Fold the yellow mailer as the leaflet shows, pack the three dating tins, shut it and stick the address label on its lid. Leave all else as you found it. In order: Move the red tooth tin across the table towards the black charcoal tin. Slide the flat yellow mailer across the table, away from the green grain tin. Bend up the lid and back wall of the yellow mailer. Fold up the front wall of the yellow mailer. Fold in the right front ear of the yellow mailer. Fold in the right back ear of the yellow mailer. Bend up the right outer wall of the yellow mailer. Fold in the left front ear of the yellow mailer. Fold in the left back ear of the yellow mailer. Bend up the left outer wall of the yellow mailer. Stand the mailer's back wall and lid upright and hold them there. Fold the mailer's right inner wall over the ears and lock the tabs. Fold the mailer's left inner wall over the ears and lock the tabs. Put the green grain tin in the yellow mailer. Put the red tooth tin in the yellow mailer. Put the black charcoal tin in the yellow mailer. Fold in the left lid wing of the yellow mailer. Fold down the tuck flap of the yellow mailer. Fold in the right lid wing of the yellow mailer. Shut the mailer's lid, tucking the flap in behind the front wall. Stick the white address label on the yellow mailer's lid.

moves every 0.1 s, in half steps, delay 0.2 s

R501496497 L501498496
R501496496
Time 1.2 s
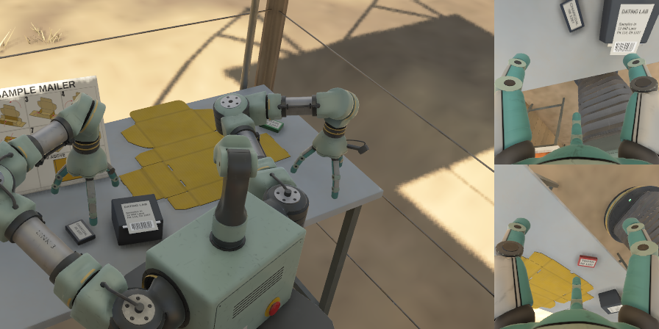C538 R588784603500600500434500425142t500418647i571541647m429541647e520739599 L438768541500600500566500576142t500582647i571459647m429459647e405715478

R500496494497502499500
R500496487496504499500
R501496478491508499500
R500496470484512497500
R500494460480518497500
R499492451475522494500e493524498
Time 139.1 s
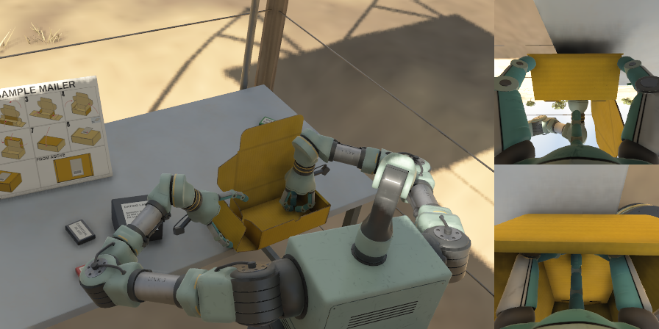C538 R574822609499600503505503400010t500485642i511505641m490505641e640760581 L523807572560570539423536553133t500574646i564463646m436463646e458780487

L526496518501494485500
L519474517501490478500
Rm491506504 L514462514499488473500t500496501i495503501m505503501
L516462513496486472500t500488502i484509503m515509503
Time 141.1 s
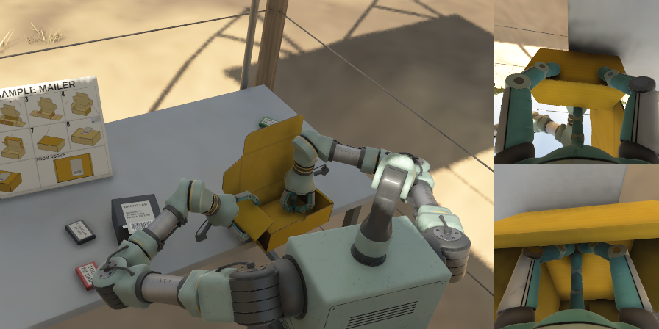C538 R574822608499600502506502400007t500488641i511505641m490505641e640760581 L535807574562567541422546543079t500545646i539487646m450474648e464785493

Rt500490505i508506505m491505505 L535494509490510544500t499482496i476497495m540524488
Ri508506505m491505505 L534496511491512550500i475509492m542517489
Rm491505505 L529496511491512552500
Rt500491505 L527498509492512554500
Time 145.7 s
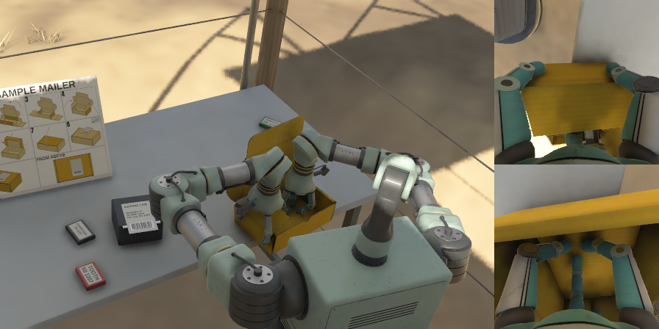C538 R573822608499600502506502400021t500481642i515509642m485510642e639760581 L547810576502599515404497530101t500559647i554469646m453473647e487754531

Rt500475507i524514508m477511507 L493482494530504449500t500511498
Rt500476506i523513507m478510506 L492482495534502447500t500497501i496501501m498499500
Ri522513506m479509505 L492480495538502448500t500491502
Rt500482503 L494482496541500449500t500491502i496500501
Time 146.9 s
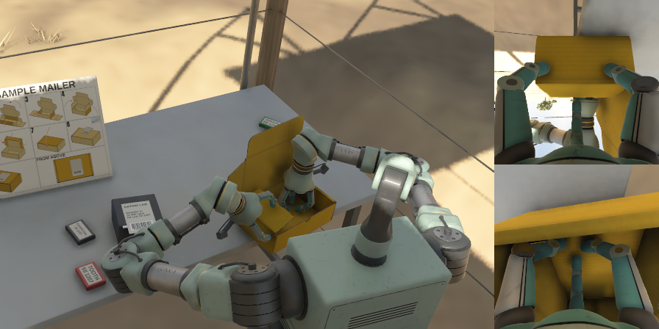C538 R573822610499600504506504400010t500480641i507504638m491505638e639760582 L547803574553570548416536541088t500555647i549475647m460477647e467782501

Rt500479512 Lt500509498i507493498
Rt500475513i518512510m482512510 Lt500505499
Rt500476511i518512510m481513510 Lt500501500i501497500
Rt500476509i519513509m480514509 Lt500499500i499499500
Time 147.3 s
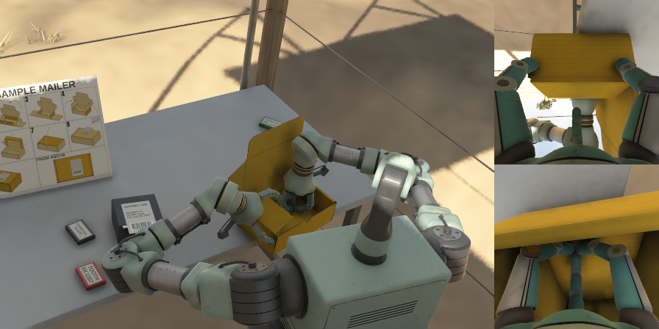C538 R573823608499600502506502400009t500485639i510505639m490504639e639761581 L547803575553569549416536541125t500572645i562464645m443467647e467783501

Rt500475508i520514509m479514509 Lt500495501i498500501
Rt500478506i521515508m479514508 L503502503501502502500t500494501i497501501
Rt500482505i522515508m479514508 L503506497508510505500t500494501i496501501
Rt500486503i522515507m479514507 L501510491516518509500t500495501i495502501
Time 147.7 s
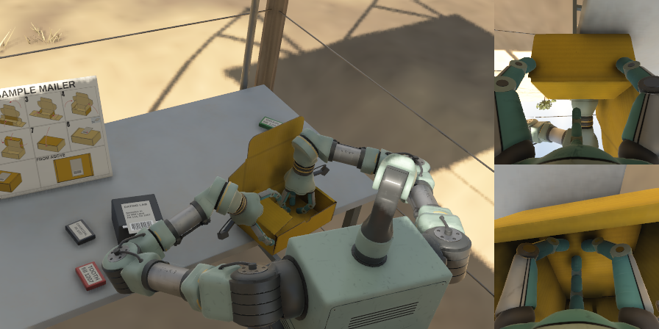C538 R573821608499600502506502400024t500477643i516508643m483510643e639760581 L547803574553569549416536540125t500571646i563463645m442467647e467783501

Ri521515507m479513507 L500512489516518509500i496502501
Ri521514507m479513507 L501510491t500496501i496504501m504502500
Rt500495502i521514507m479512506 L504506492t500489500i490507500m509505500
Rt500498502m480512506 L504504494503504501500t500489500m510506500
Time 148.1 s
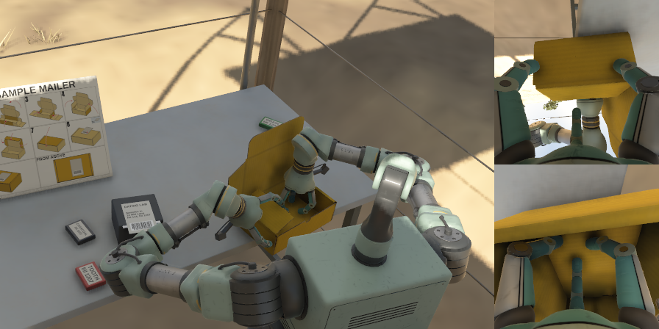C538 R573821608499600502506502400039t500467645i521512644m478513645e639760582 L547804573554568549418529549119t500568647i558465647m442467647e466783499

Rt500501502 L506504493t500490500i491506500m509506500
Rt500503501i519513506m482511505 L506504493501502502500t500493500i494504500m506504500
Rt500504501m483510505 L506506493499502503500t500494500m504503500
Rt500504501m484509505 Lt500493500i493504500m507504500
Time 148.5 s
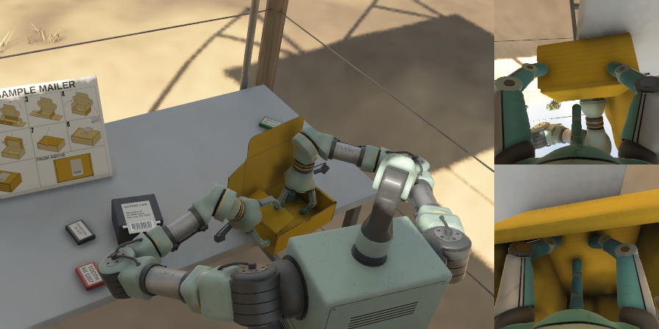C538 R573820609499600501506501400046t500466647i524515646m474516647e639760582 L547805572554568550419528551096t500559647i548472647m453473647e466784498

Rt500505500i518510506m485508505 L505504496497502503500t500491500i491505500m504502500
Rt500506499i518510505m486507504 L504504499t500490500i490506500m507504500
Rt500506499i518509505m487506504 L504504499497500503500t500489500i491505500
Rt500504499m488506504 L506504500494500507500t500488500i496503500
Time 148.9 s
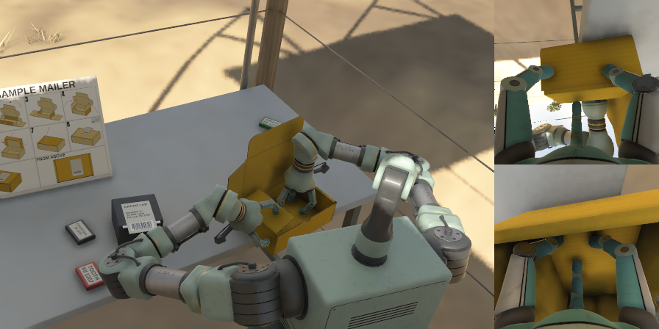C538 R573820609498600501506501400045t500470648i525515647m473516648e639760582 L548806571553569549418527551080t500551647i540477647m459477647e466784498

Rt500501499i517510505m489506504 L510504503483496519500t500494500i497502500m504502500
L515502507473492531500t500495500m504502500
Rt500499500i516511505m490506504 L519502512463486543500t500499500m501500500
Rt500499500m491505503 L520504514461484550500t500494499i492504498m507504499
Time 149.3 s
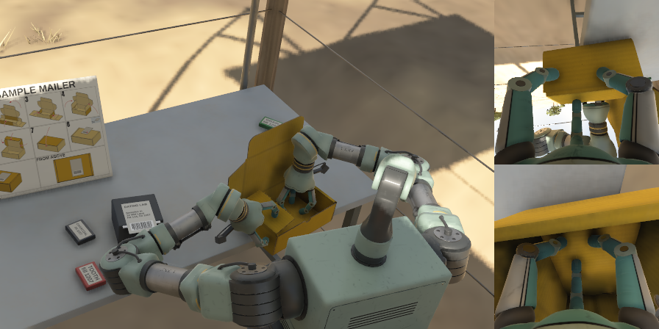C538 R573820608499600500506500400041t500474647i525514647m473515648e639760582 L548807570549574546417525549066t500543647i534481647m464479647e466782500

Ri515511505 L520508514461480557500i493504498
Rm492505503 L520514514464480560500
Rm493505503 L517522513469480562500
Ri514511505 L517528511473484561500
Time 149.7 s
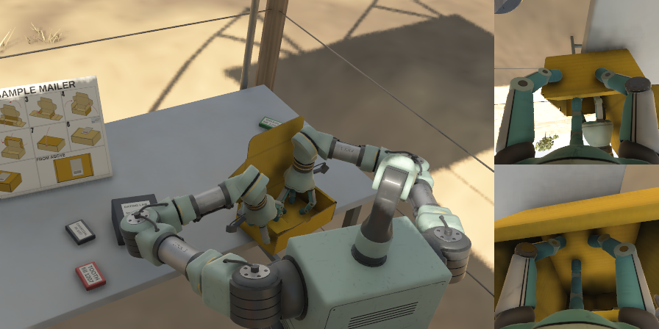C538 R573820608499600500506500400042t500473647i525513647m473515648e639760582 L550808571525591533408511538057t500540646i530484646m469482646e474770517

Rm494504503 L512526509483488547500
Rm495504503 Lt500493499i493500499m504502499
Ri513511505m496504503 Li493500500
hold
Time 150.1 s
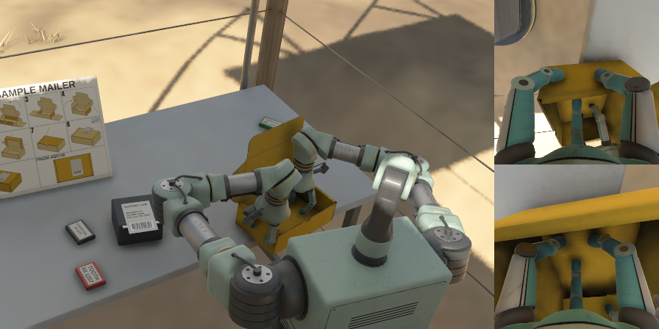C538 R573820608499600500506500400042t500473647i525513647m473515648e639759582 L551812571495598521405488530054t500539646i530487645m471483646e489757532

Rm497503502 Lt500494499
Rm498503502 L505502507t500496500i495499500m501501500
Ri512512504m499503502 Lt500497500i496498500m500500501
Lt500495499i494499499m502501500
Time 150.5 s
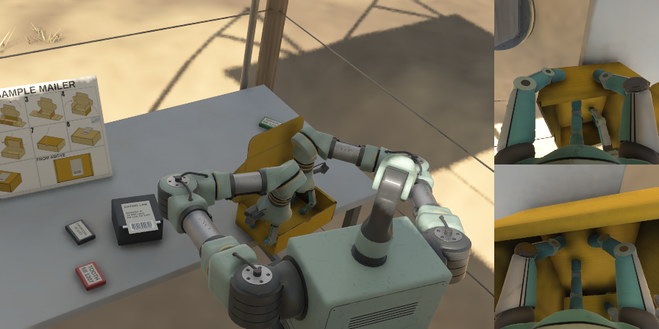C538 R573820608499600500506500400042t500473647i525513647m473515647e639759582 L551812571491598520406485530050t500537646i528488646m473484645e491755533

Rm500503502 L504504505501500502500t500491498i489502497m507504498e506490504
Ri511512505m501502502 L503508501499500504500t500489498i487503497m509505497e507482506
Ri510512505m501502502 L500510500498500507500t500489497i487504496m509506497e509482507
Rm502502502 L499510498499500509500t500489497i486504496m508505497
Ri509512505m502501502 L499508498499498509500t500489497i486504496m509505497
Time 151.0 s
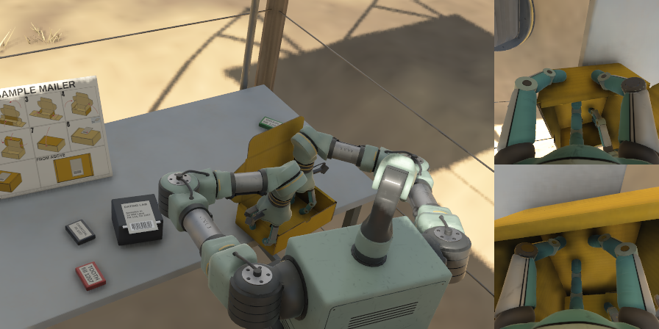C538 R573820608499600500506500400042t500473647i526514646m473515647e638760582 L550813571490598520406484529042t500533646i525490645m477486644e492754534

Rm503501502 L499506498t500490498m508505497e511488507
Rm504501501 L501504497500498506500t500491498i488503497m509505497e508486505
Ri508512505 L500504500t500491497i488503496m510505496e506484504
Rm505500501 L500502500t500491498i488504496m511506496e503486503
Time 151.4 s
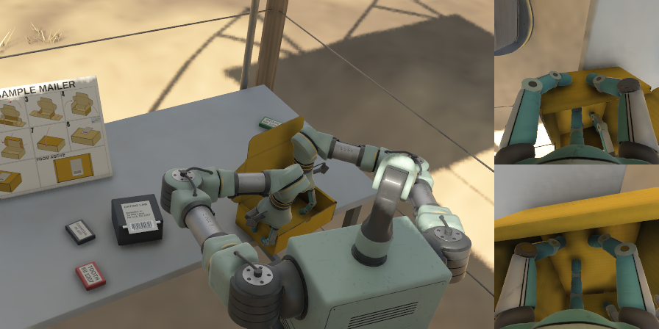C538 R573820608499600500506500400042t500473647i526513647m473515647e638759582 L550814570485597519406480529026t500524644i517494643m482490643e493752535

Ri507512505 L500502500501500502500t500491497i487504495m511505496
Rm506500501 L502502499501500502500t500491497i487504495m511506495
Rm507500501 Lt500491496i487504494m513507493
Ri506512505 L503498501501500502500t500490497i486504494m515508492
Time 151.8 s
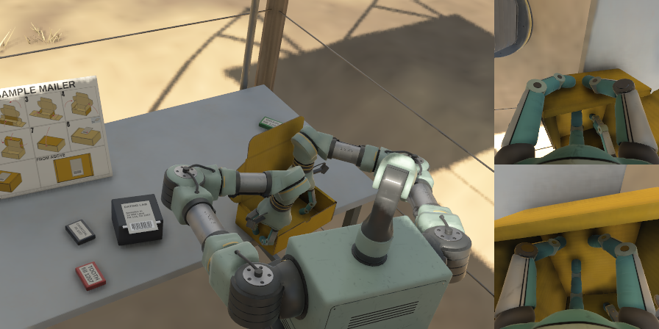C538 R573820608499600500506500400042t500473647i526513647m473515647e638759582 L549815570484597519407479528014t500518643i512497642m486492643e494750535

Rm508499500 L503494501t500490496i486503493m517508491
Rm509499500 L503490501t500490496i486503493m518509490
Ri505513505 L504486501t500489495i484504492m520510488
L504484501t500488494i484504491m522511486
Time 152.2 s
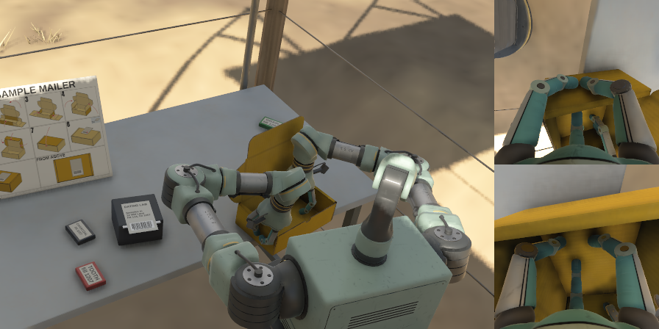C538 R573820608499600500506500400042t500473647i526513647m473515647e638759582 L549815569483597519407478528010t500514643i509499641m487493643e494749535

Ri504513504m510498499 L505482502t500487494i483503491m523512485
Rm511498499 L505480502t500487494i482503490m525514482
L505478502t500486493i481503489m527515480
Ri503512504m512497498 L505474502t500484491i480508485m525515482
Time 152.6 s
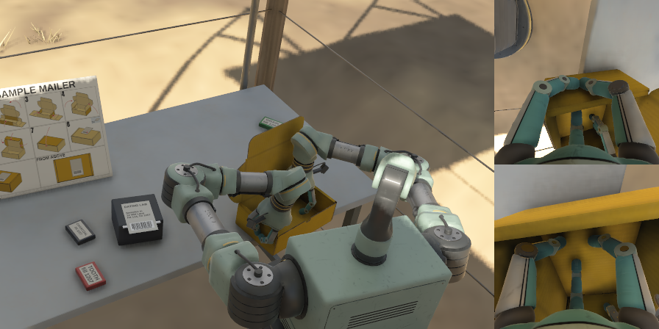C538 R573820608499600500506500400042t500473647i526514647m474515647e638759582 L549814569483597519407478528007t500512643i507501641m487492644e494749536

Ri502512504 L505474502i479508484m526516481
Ri501512504 L505476502t500484490i478509483m527517479
Lt500482489i477509482m529518477
Li476510481m530518476
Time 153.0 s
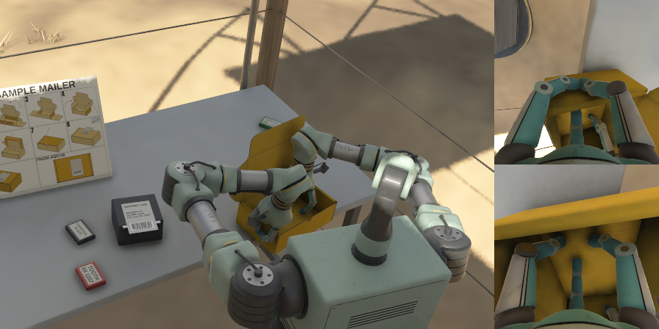C538 R573820608499600500506500400038t500473647i525514646m479513646e639759582 L549812569483597519407478528005t500510643i506501641m487491645e494748536

Rm503500500 Lt500481488i475510480m531519475
Rm500500501
Rt500498501m497501502
Ri505510506m496501502
